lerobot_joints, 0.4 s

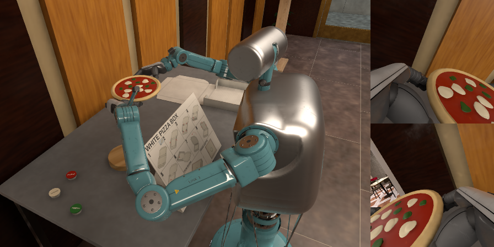R joints 72 48 -45 105 80 -49 73, 580 -105 318, 0 90 -44, 100 -3 -5, 96, tips 17 -7 122, 21 105 124, 4 106 126. L joints 74 37 -48 105 68 -51 83, 581 37 318, -1 -90 -43, -100 -1 4, 93, tips 18 7 123, 21 -96 126, 4 -106 125. Torso joints 259. Base. Camera 85 840 885, 25 -77 -59, -95 -30 -2
{"right_j1.pos": 72.2, "right_j2.pos": 47.6, "right_j3.pos": -45.0, "right_j4.pos": 105.2, "right_j5.pos": 79.7, "right_j6.pos": -49.4, "right_j7.pos": 73.2, "right_grip.pos": 100, "right_thumb_x.pos": 16.7, "right_thumb_y.pos": -7.3, "right_thumb_z.pos": 122.4, "right_index_x.pos": 21.5, "right_index_y.pos": 105.5, "right_index_z.pos": 123.9, "right_middle_x.pos": 3.6, "right_middle_y.pos": 105.9, "right_middle_z.pos": 125.7, "left_j1.pos": 74.0, "left_j2.pos": 37.3, "left_j3.pos": -47.9, "left_j4.pos": 104.9, "left_j5.pos": 67.7, "left_j6.pos": -51.3, "left_j7.pos": 82.8, "left_grip.pos": 97, "left_thumb_x.pos": 17.9, "left_thumb_y.pos": 6.8, "left_thumb_z.pos": 123.0, "left_index_x.pos": 20.9, "left_index_y.pos": -96.3, "left_index_z.pos": 126.4, "left_middle_x.pos": 3.9, "left_middle_y.pos": -106.2, "left_middle_z.pos": 125.2, "t1.pos": 259.0, "forward.pos": 0.0, "left.pos": 0.0, "turn_left.pos": 0.0}

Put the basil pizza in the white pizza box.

{"right_j1.pos": 72.2, "right_j2.pos": 47.6, "right_j3.pos": -45.0, "right_j4.pos": 105.2, "right_j5.pos": 79.5, "right_j6.pos": -49.5, "right_j7.pos": 73.4, "right_grip.pos": 100, "right_thumb_x.pos": 17.5, "right_thumb_y.pos": -7.8, "right_thumb_z.pos": 122.4, "right_index_x.pos": 21.5, "right_index_y.pos": 103.5, "right_index_z.pos": 124.4, "right_middle_x.pos": 3.6, "right_middle_y.pos": 106.1, "right_middle_z.pos": 125.7, "left_j1.pos": 74.1, "left_j2.pos": 37.2, "left_j3.pos": -47.9, "left_j4.pos": 105.0, "left_j5.pos": 67.6, "left_j6.pos": -51.4, "left_j7.pos": 82.9, "left_grip.pos": 96, "left_thumb_x.pos": 18.4, "left_thumb_y.pos": 6.7, "left_thumb_z.pos": 123.0, "left_index_x.pos": 21.2, "left_index_y.pos": -96.0, "left_index_z.pos": 126.5, "left_middle_x.pos": 3.9, "left_middle_y.pos": -106.4, "left_middle_z.pos": 125.4, "t1.pos": 259.0, "forward.pos": -12.4, "left.pos": -12.6, "turn_left.pos": -0.2}
